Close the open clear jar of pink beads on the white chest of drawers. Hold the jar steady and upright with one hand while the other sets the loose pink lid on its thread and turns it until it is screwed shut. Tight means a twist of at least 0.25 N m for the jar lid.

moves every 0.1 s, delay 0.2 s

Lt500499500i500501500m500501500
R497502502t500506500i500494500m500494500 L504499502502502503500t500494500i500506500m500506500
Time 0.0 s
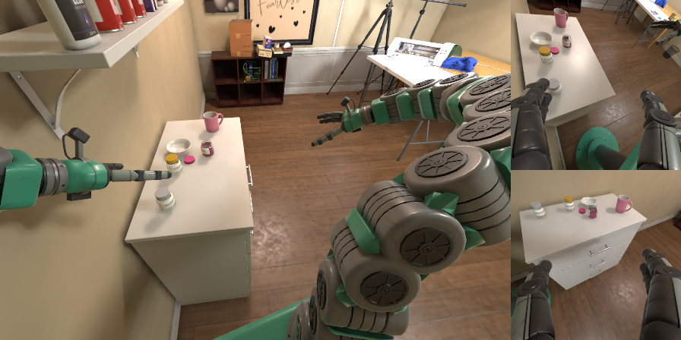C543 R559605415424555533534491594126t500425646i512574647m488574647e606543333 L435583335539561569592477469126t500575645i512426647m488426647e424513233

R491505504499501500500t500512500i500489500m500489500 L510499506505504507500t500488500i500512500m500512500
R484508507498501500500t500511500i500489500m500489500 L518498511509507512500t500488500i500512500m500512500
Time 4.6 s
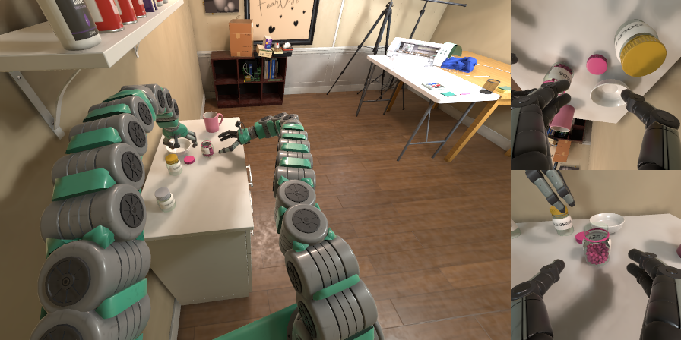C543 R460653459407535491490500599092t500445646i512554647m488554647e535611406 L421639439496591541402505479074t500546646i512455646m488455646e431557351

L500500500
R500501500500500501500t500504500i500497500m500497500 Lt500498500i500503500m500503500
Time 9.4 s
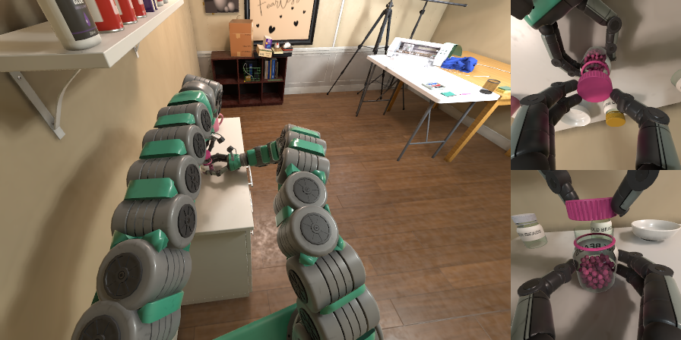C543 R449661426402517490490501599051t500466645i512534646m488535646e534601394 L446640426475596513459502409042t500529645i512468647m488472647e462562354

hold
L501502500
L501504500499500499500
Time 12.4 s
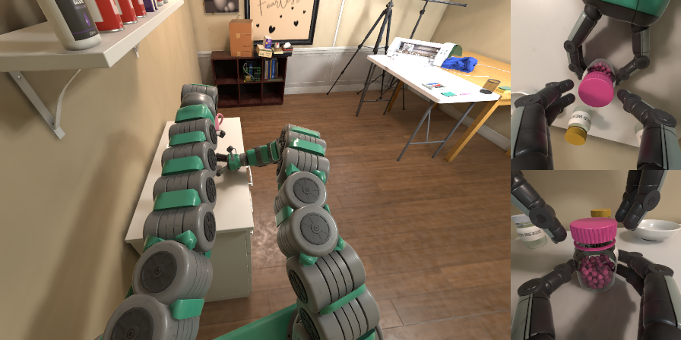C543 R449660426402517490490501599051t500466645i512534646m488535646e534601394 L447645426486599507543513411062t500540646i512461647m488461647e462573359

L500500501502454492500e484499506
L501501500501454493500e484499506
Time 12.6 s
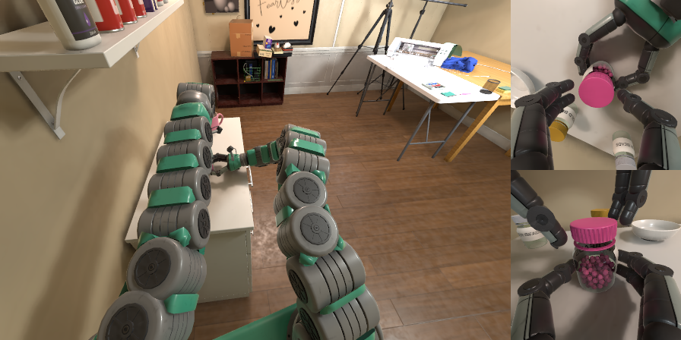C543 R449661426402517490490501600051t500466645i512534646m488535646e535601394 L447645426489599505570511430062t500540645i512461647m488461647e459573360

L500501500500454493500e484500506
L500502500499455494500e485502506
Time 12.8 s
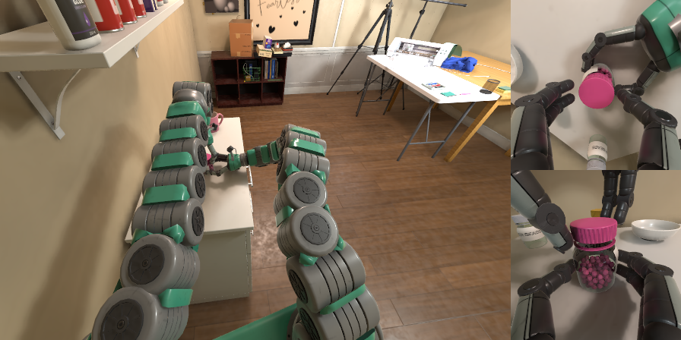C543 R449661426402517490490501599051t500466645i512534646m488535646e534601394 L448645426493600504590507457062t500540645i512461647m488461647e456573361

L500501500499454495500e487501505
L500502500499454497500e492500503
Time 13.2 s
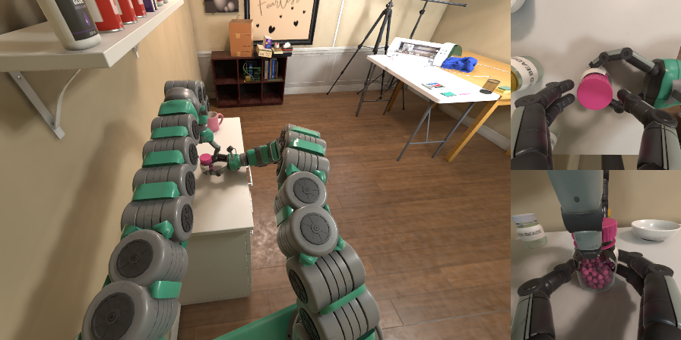C543 R449661426402517490490501599051t500466645i512534646m488535646e534601394 L448646426500600500598500522062t500540645i512461647m488461647e451573363

L500501500500473500500t500495500i500505500e501503500
L500500500500485500500t500495500i500505500m500505500e502503500
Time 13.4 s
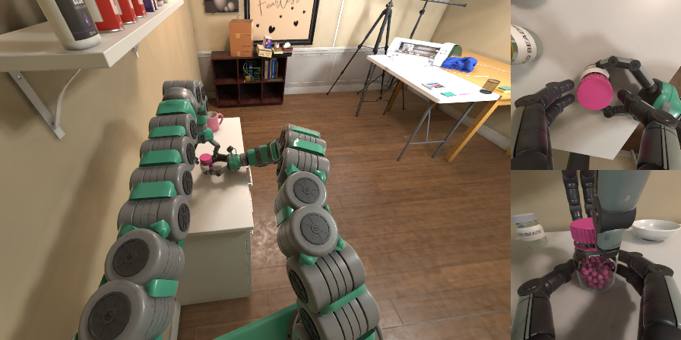C543 R449661426402517490490501599051t500466645i512534646m488535646e534601394 L448647426500600500586500550060t500539645i512462647m488462647e450573363

Lt500495500i500505500m500505500e501501500
Lt500495500i500505500m500505500
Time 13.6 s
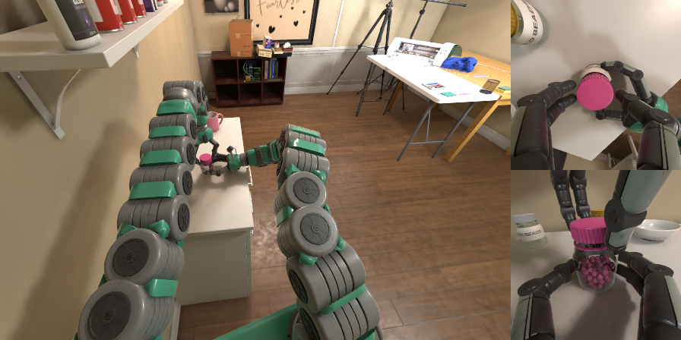C543 R449661426402517490490501599051t500466645i512534646m488535646e534601394 L448647426500600500577500564053t500536645i512465647m488465647e451573363

Lt500495500i500505500m500506500
Lt500501500i500502500m500506500
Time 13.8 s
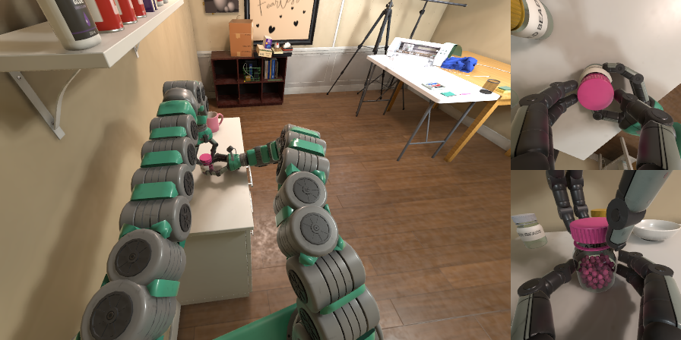C543 R449661426402517490490501599051t500466645i512534646m488534646e534601394 L448647426500600500575500566048t500533645i512468647m488468647e451573363

Lt500499500m500501500
Lt500486496i500511497m500510497
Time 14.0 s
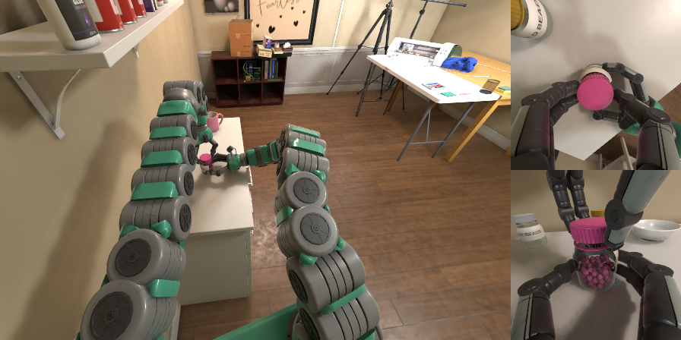C543 R449661426402517490490501599051t500466645i512534646m488535646e534601394 L448647426500600500576500565045t500532646i512469647m488470647e451573363

Lt500472491i500521494m500519494
L500501500500501500500t500464484i500528490m500527490
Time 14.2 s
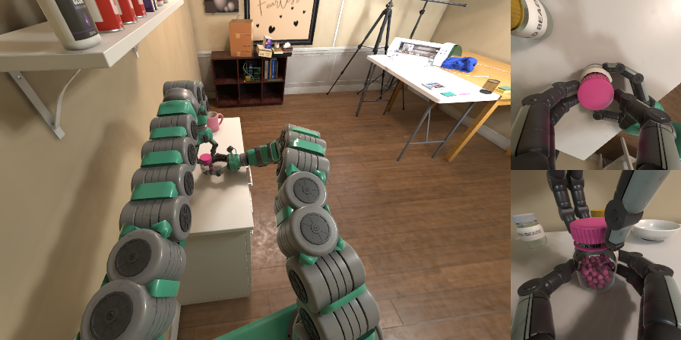C543 R449661426402517490490501599051t500466645i512534646m488535646e534602394 L448647426500600500576500565044t500532645i512470647m488471647e451573363

L500500500500508500500t500465485i500527491
L500500500500516500500i500528490m500527490
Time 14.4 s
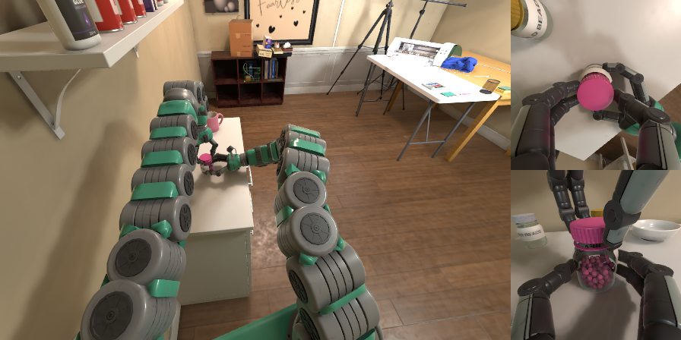C543 R449661426402517490490501599051t500466645i512534646m488534646e534601394 L448647426500600500576500565041t500530645i512471646m488472646e451573363

L500500500500526500500
L500500499500536499500
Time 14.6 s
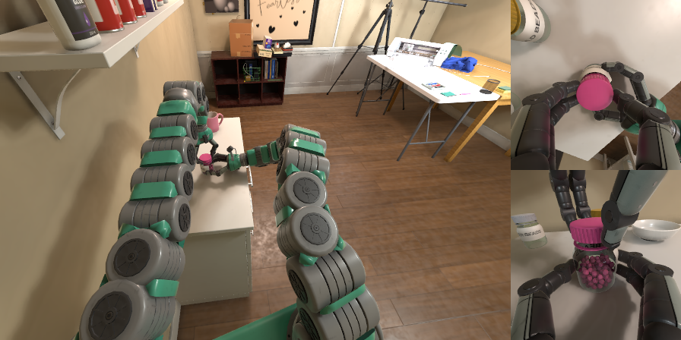C543 R449661426402517490490500600051t500466645i512534646m488535646e534601394 L448647426499600500583500556041t500529645i512471646m488472646e450573363

L500499499500546499500
L499499499500552500500
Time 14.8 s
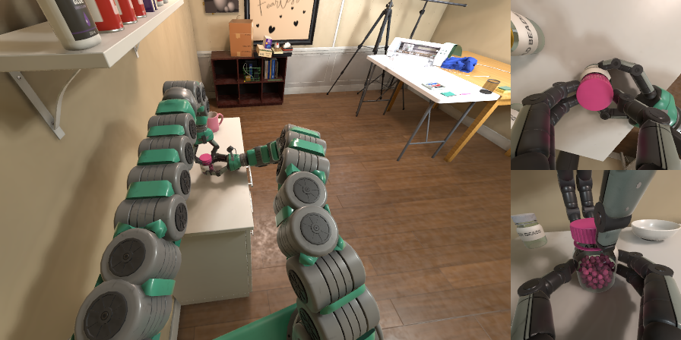C543 R449661426402517490490501600051t500466645i512534646m488534646e534601394 L448647426500600500594500534041t500529645i512471646m488472646e449572363

L500500499500555500500
L500500499500557500500
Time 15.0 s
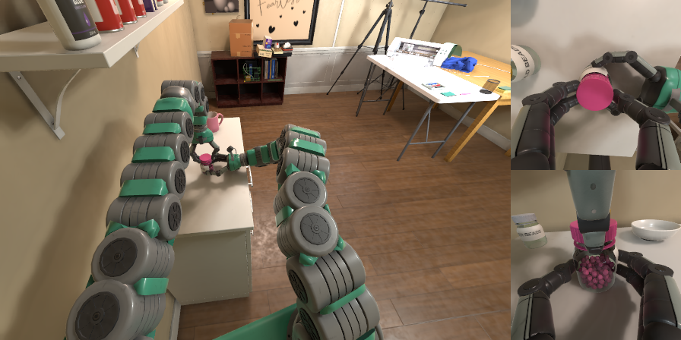C543 R449660426402517490490500600051t500466645i512534646m488534646e535601394 L448647426500600500600500498041t500529645i512471646m488472646e448570363

L500500500500557499500
L499500500500556499500
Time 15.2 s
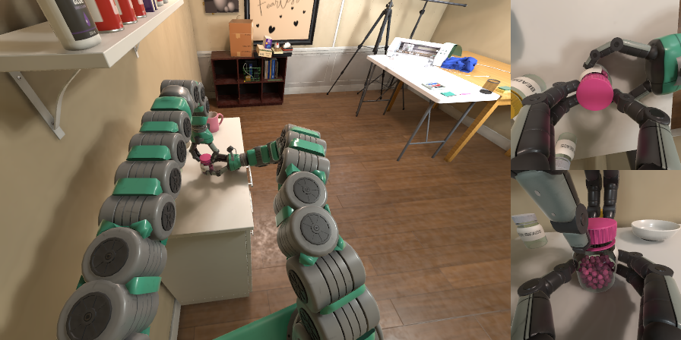C543 R449661426402517490490500599051t500466645i512534646m488534646e534601394 L448647425499600500591501458041t500529645i512471646m488472646e446570363

L499500500500556499500
L500500500500557500500
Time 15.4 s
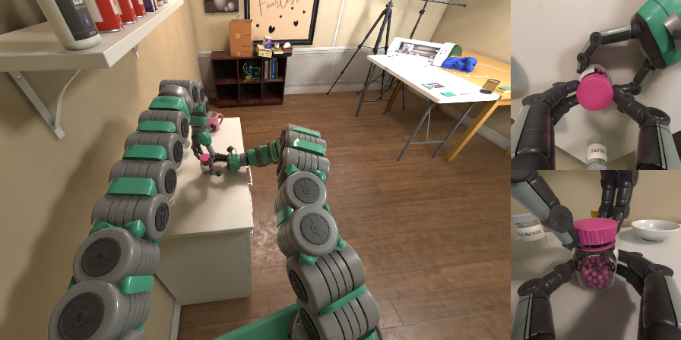C543 R449661426402517490490500600051t500466645i512534646m488534646e535601394 L447647425500600500567500425041t500529645i512471646m488472646e445570363

R500500500 L500500500500557500500
L499500500500556500500
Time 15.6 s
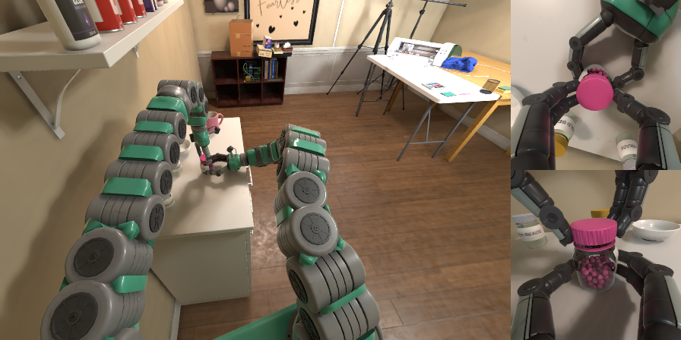C543 R449660426402517490490500600051t500466645i512534646m488534646e534601394 L447647425500600500531501405041t500529645i512471646m488472646e443570363

L499500500499556500500
L499500500499556500500
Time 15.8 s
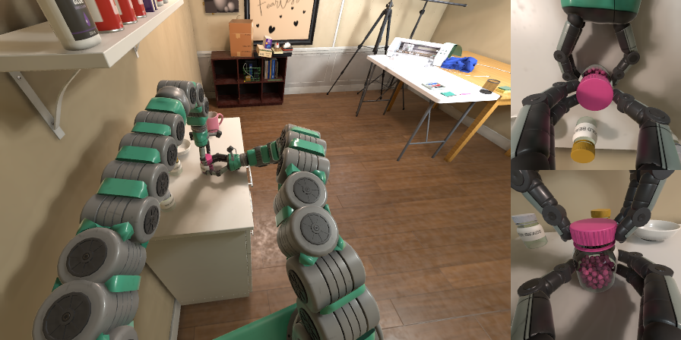C543 R449660426402517490490500600051t500466645i512534646m488534646e535601394 L447647426500600501491500400041t500529645i512471646m488472646e442571363

L500500500500556499500e490511501
L499501500500555499500e494504500
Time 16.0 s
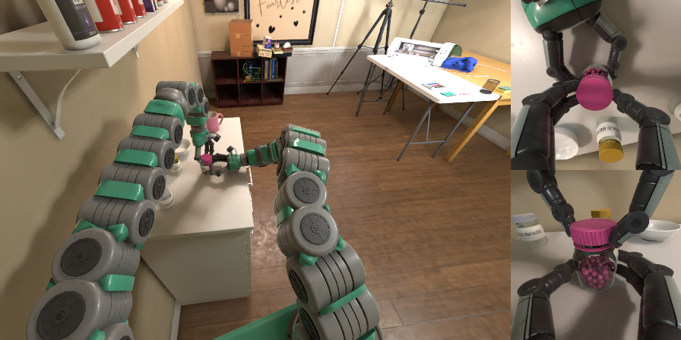C543 R449660426402517490490500600051t500465645i512534646m488534646e535601394 L447647426499600500452500412041t500529645i512471646m488472646e440575363

L500500500500554500500e500499500
L500500500500554500500e500502501
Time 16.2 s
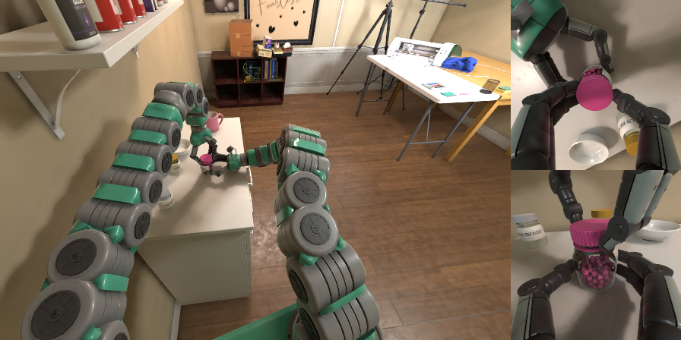C543 R449660426402517490490500599051t500465645i512534646m488534646e535601394 L447647426500600500422500438041t500529645i512471646m488472646e438576363

L500500501500554500500e500501501
L500500501500553500500e502497501
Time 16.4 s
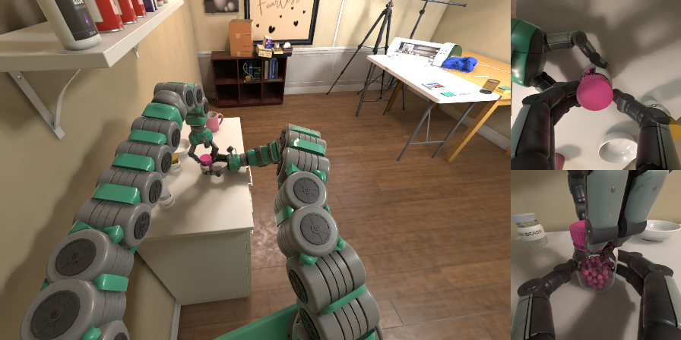C543 R449660426402517490490500599051t500465645i512534646m488534646e534601394 L447647426500600500404500472041t500529645i512471646m488472646e438576363

L500500500500546500500e507491500
L500500500500535500500e506492500
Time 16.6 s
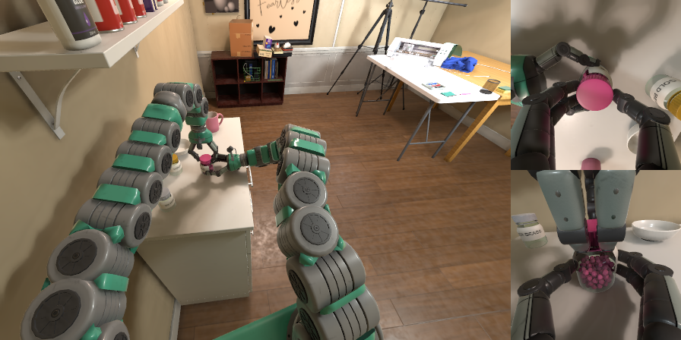C543 R449661426402517490490500599051t500465645i512534646m488534646e535601394 L447647426500600500401500511041t500529645i512471646m488472646e439576364

L500500500500525500500e503497500
L500500500500519501500e502499500
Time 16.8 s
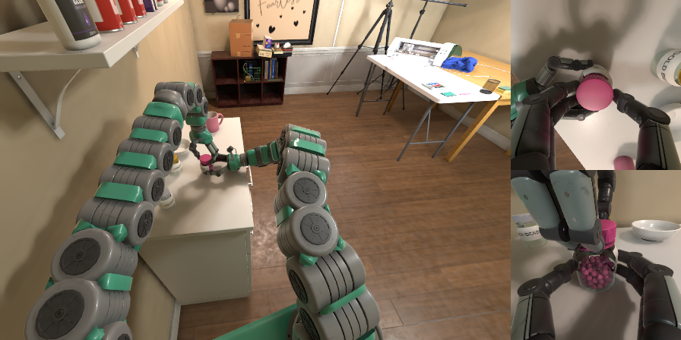C543 R449660426402517490490500599051t500465645i512534646m488534646e534601394 L447647426500600500407500537041t500529645i512471646m488472646e440574364

L500500500500516501500e504496499
L500500499500515500500e504496499
